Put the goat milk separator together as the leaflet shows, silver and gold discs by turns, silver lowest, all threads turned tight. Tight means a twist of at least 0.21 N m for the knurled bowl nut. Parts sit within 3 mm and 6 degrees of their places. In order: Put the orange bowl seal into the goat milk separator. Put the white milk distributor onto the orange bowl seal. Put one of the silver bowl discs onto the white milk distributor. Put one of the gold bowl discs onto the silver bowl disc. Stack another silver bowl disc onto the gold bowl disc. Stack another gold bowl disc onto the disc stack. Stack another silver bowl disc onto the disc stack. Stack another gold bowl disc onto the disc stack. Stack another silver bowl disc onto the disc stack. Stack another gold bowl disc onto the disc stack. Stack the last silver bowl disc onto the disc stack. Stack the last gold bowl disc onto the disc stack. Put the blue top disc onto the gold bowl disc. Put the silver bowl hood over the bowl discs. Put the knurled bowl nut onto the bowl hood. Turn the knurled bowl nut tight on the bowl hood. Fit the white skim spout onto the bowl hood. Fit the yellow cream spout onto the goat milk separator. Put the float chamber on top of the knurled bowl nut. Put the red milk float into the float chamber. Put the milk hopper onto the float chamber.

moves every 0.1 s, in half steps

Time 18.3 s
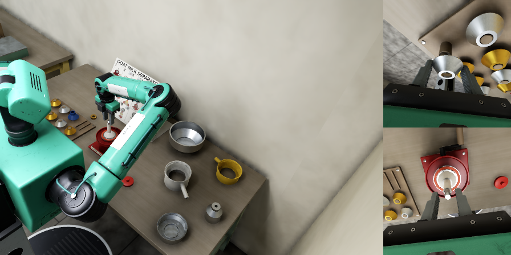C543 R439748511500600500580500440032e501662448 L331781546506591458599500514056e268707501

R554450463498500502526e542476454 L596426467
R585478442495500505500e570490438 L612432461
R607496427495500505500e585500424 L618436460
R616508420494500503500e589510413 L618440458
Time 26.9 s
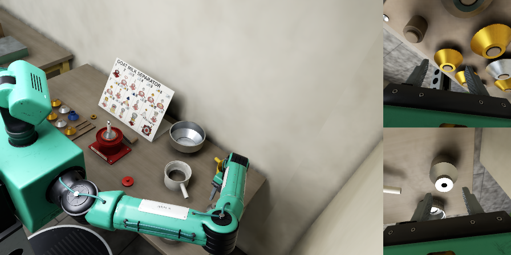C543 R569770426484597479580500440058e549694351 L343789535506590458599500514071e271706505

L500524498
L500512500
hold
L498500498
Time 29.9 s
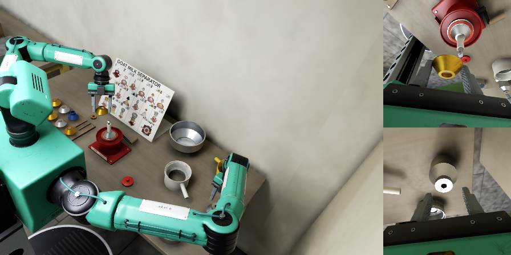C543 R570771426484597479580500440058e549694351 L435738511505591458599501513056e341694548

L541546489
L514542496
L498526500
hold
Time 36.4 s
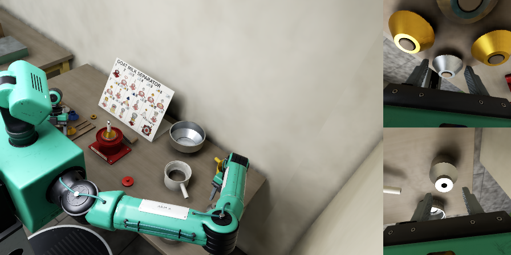C543 R569770426484597479580500440058e549694351 L375792512506591458599500514071e285710522

hold
L498498498500500500483
hold
hold
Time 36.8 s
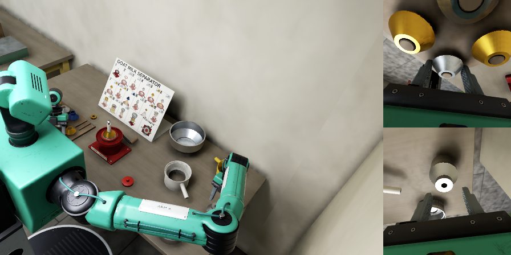C543 R569770426484597479580500440058e549694351 L375792512506590458599500514055e285710522

L500498500
hold
L500498498500500500497
hold
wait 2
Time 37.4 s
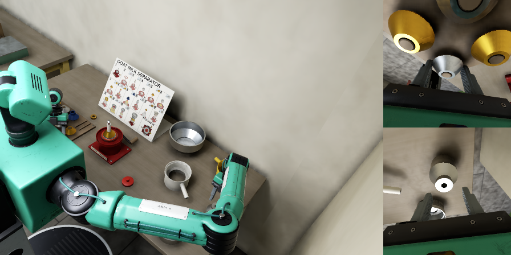C543 R569770426484597479580500440058e549694351 L375792512506590458599500514056e285710522

L498482500
L500458500
L514428498
L530404498
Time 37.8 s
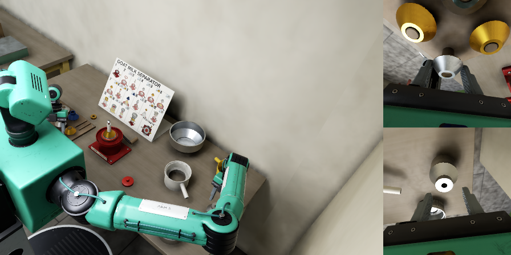C543 R569770426484597479580500440058e549694351 L376784512506590458599500514056e284709521

L556392497e535486534
L578392496e562482556
L596398495500500500500e586480571
L604406496e600478569
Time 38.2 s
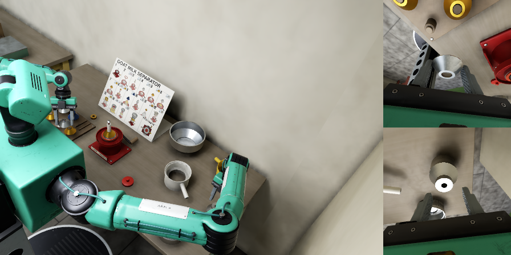C543 R569770426484597479580500440058e549693352 L391762511506591458599500514056e295705531

L612414495e616474569
L618422492e628468564
L624434492e632466555
L626448493e637472544
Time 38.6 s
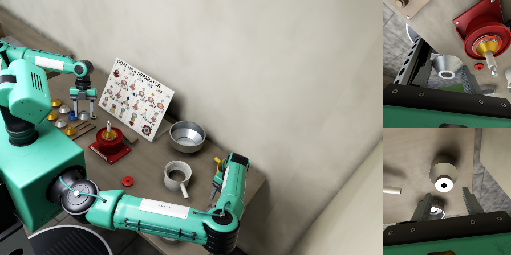C543 R570770426484597479580500440058e549693351 L416745510506591458599500514056e321699544

L624474494e633482533
L616496495
L578520496
L538530497
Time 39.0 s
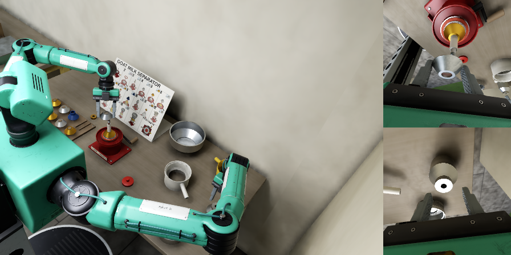C543 R570771426484597479580500440058e549694351 L440743509505590458599501513056e345696549

L508524499
hold
hold
hold
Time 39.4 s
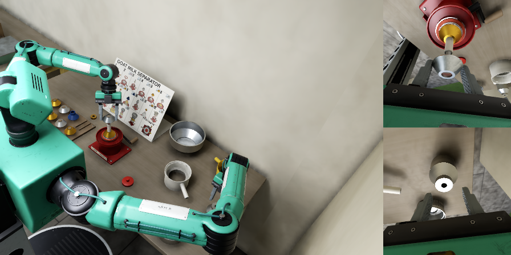C543 R569770426484597480580500440058e549694351 L441746509506590458599500514056e346698549

L498514500
L496532501
L496550501
L496562501
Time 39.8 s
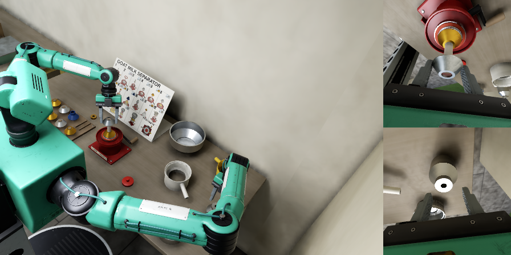C543 R570770426484597479580500440058e549694351 L441752509506590458599500514056e346701550

L498568498e504526501
L498566498
L498552498
L498538500
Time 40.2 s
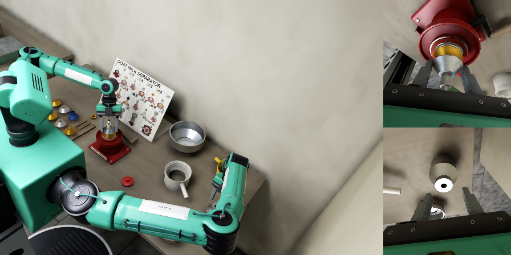C543 R570770426484597479580500440058e549694351 L441766509506590458599500514056e347706550

L498520500
L498508500502500500512
hold
L498498498500500500500
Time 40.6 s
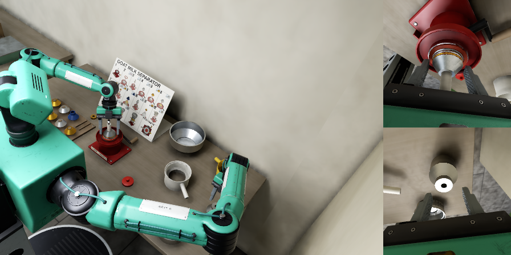C543 R570770426484597479580500440058e549694351 L441769509506591458599500514068e347708550

hold
hold
hold
L495486509
L495472521
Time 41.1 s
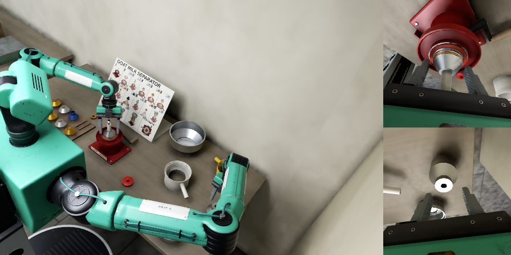C543 R570770426484597479580500440058e549694351 L441767511506591458599500514068e347707550

L493454537
L488440548
L476432560
L460434564500500500503e457470494
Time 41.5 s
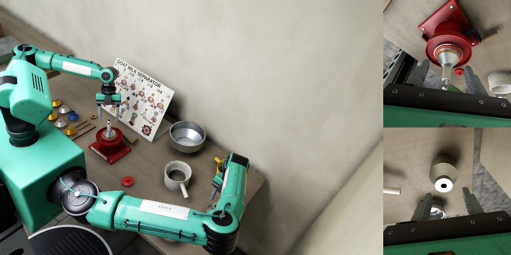C543 R570770426484597479580500440058e549694351 L437755521506591458599500514069e342703549

L427460558
L399490544
L380520526
L377540512
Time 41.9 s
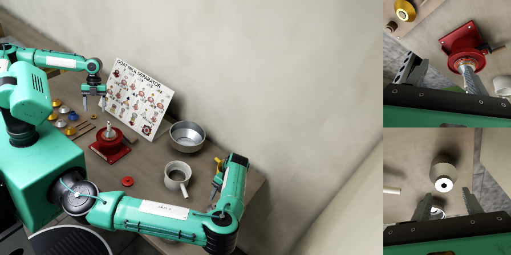C543 R569770426484597480580500440058e549694351 L416754530506591458599499514071e323702545

L377550500
L378554494e394514449
L380554490e400510443
L381554486e405508436
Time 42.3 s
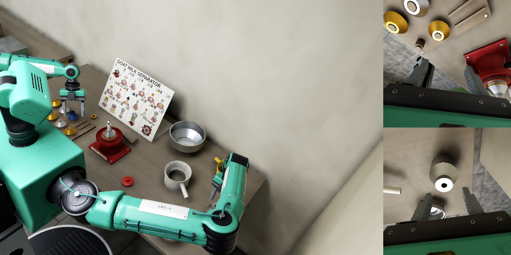C543 R569770426484597479580500440058e549694351 L391766528506591458599500514071e300706534

L383554483
L385554483
L389550483
L399544483
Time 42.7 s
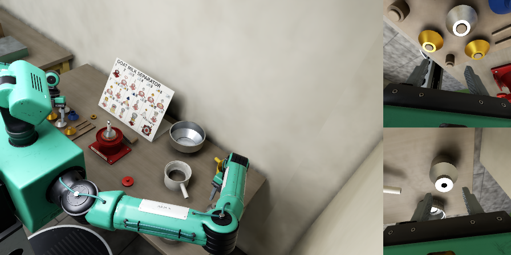C543 R569770426484597479580500440058e549694351 L367777525506591458599500514071e281707518

L427534485
L457524492
L481512496
hold
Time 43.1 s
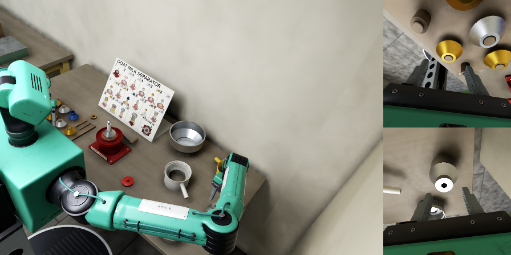C543 R569770426484597479580500440058e549694351 L359782524506591458599500514071e274706510

hold
hold
L500508498
L500520498
L500532500
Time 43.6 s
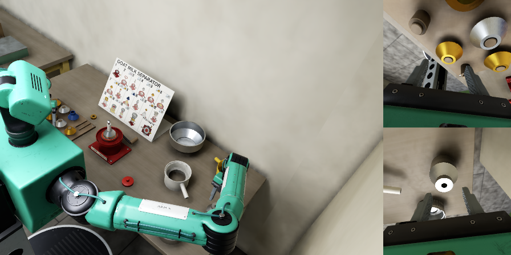C543 R569770426484597479580500440058e549694351 L359784523506591458599500514071e275706511

L498538500
L498534498
L500524498
L500512498
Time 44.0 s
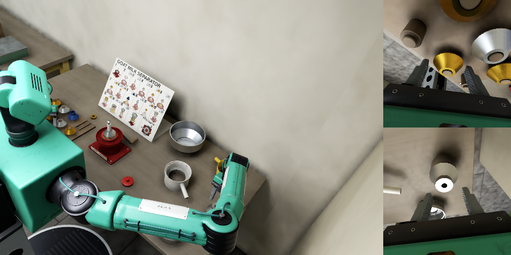C543 R569770426484597479580500440058e549694351 L359791524506591458599500514071e276707513

hold
L498500500
L498500500500500500482
hold
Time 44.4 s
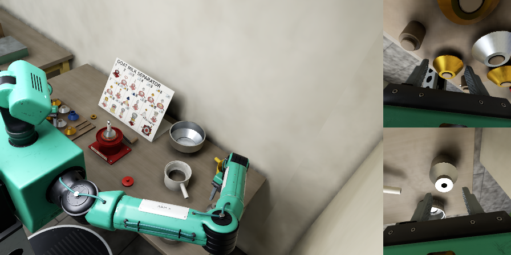C543 R569770426484597479580500440058e549694351 L359792524506591458599500514070e276707513

L500498498
hold
hold
hold
L500480498
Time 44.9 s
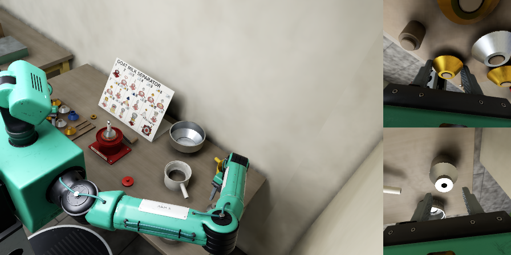C543 R569770426484597479580500440058e549694351 L359792524506591458599500514056e277707513

L502458498
L516430496
L533408492
L561398488
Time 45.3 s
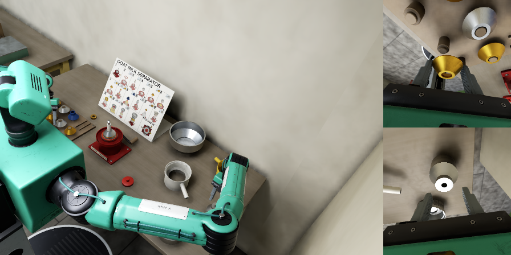C543 R569770426484597479580500440058e549694351 L364776523506591458599500514056e276706512

L587400484
L603408482
Re501500504 L610414479e585488581
L616422477
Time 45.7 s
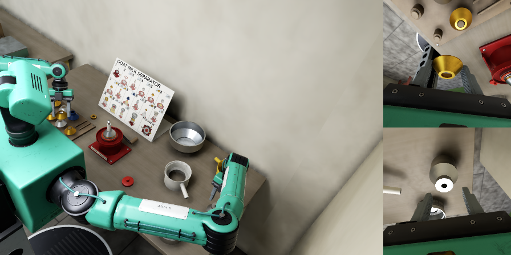C543 R569770426484597479580500440058e549694352 L386757519505591458599500514056e288706525

L620428478
L622438476
L626444475e626470566
L630454475
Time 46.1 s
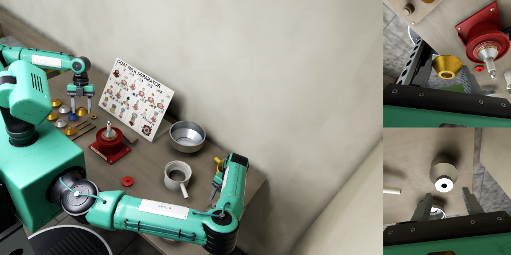C543 R569770426484597479580500440058e549694351 L412744514505591458599501514056e313700541

L630466475
L626488477
L614508479
L577524486
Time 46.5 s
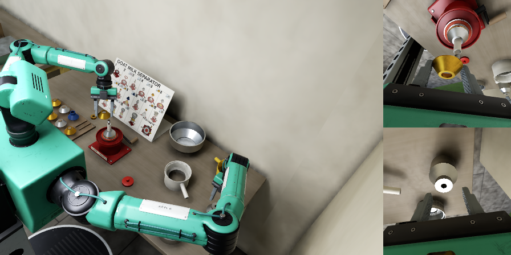C543 R570770426484597479580500440058e549694351 L438743510505590458599501513056e341697549

L537530493e541506505
L510522499
hold
hold
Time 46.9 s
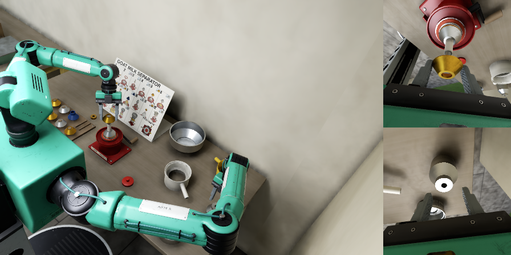C543 R570770426484597480580500440058e549694351 L441746509506590458599500514056e347698549

L496500501
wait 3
L496500501
hold
hold
L496498499
hold
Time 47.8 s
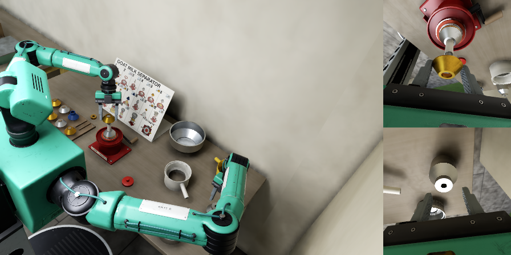C543 R570770426484597479580500440058e549694351 L440746510506590458599500514056e346698549

L498506498
L498520498
L498538498
L496552501
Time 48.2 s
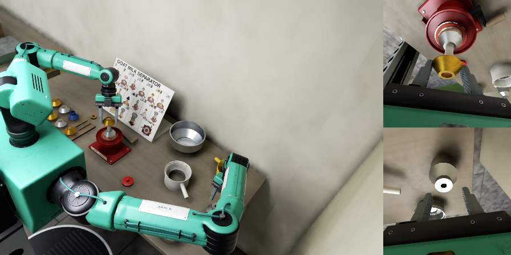C543 R570770426484597479580500440058e549694351 L441752509506590458599500514056e346700550

L496562501
L498566498
L498558498
L498544498
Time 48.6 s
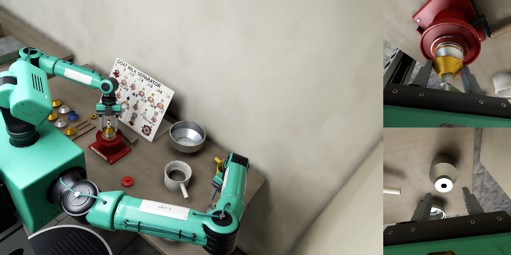C543 R570770426484597479580500440058e549694351 L440765509506590458599500514056e346707550

L498526500
L498512500
L498504500500500500512
L498500498
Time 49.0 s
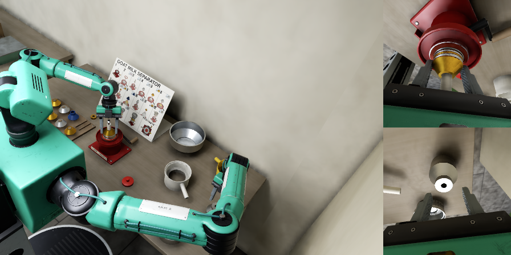C543 R570770426484597479580500440058e549694351 L440768510506590458599500514056e346709550

hold
hold
hold
hold
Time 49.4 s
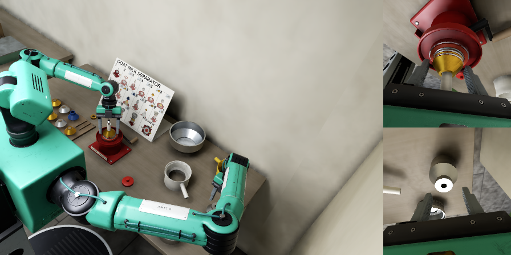C543 R570770426484597479580500440058e549694351 L440768509505590458599500514068e346709550

hold
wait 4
L495486511
L495470523e494480501
L493450539
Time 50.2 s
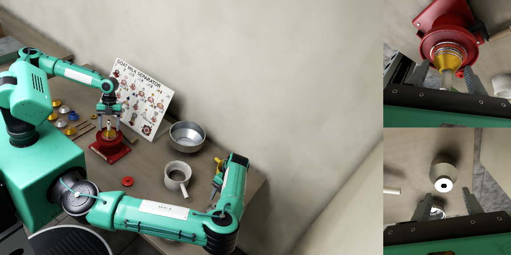C543 R570770426484597479580500440058e549694351 L440764513506590458599500514068e346707550

L484438548
L455444558
L426456564502500500503
L398476564
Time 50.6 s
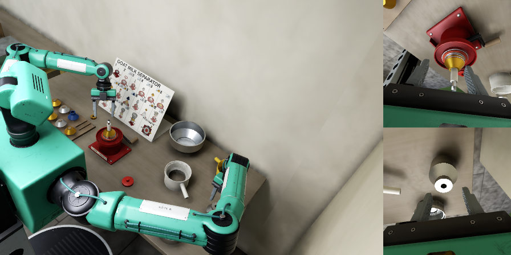C543 R570770426484597479580500440058e549694351 L429754525506591458599500514071e335703548

L381492560e393500472
L374506557e390502464
L374514555e398506459
L376522553e403510454
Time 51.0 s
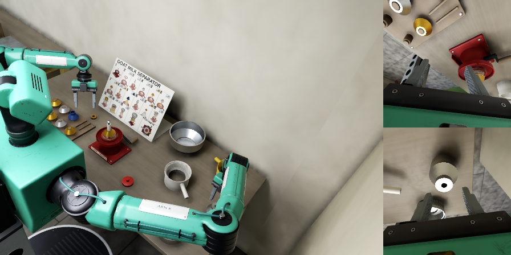C543 R569770426484597479580500440058e549694351 L403755537506591458599500514071e312703541

L376526551
L377530549
L377536549
L377542549500500500500
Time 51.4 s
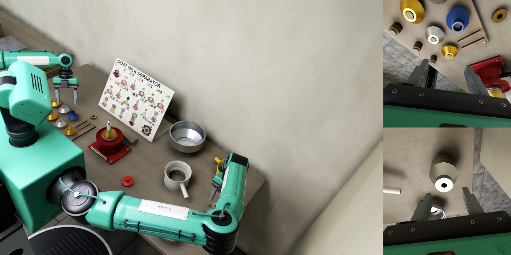C543 R569770426484597479580500440058e549694351 L378762548506591458599499514071e294706530

L379544546
L381548544
L385552544
L392554541
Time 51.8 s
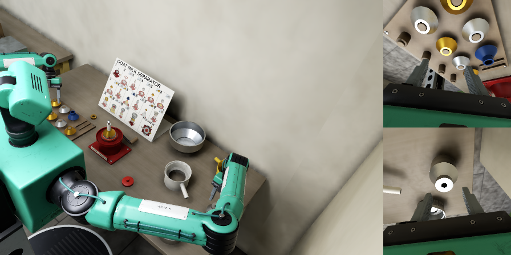C543 R569770426484597479580500440058e549694351 L353773558507591458599499514071e282707520

L404552535
L429544526
L457530514
L483514506
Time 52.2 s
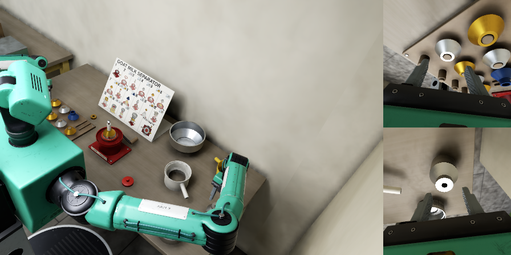C543 R569770426484597479580500440058e549694351 L340782563506591458599499514071e279707516

L494504501
hold
hold
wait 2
L502496498
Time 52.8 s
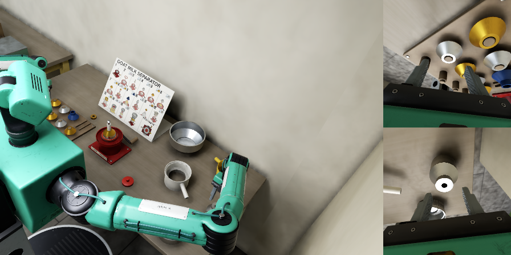C543 R569770426484597479580500440058e549694351 L339782563506591458599500514071e279707516

L504496497
hold
L502498498
hold
hold
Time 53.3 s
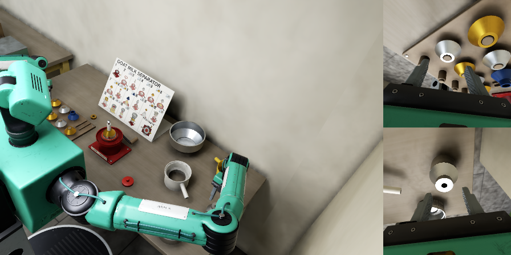C543 R569770426484597479580500440058e549694351 L340782563506591458599500514071e279707516

L499508496
L497518496
L497532496
L498538498
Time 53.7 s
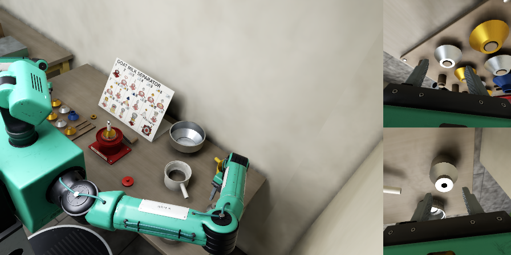C543 R569770426484597479580500440058e549694351 L340787562506591458599500514071e280708517

L498534498
L500524498
L500512498
L500504498
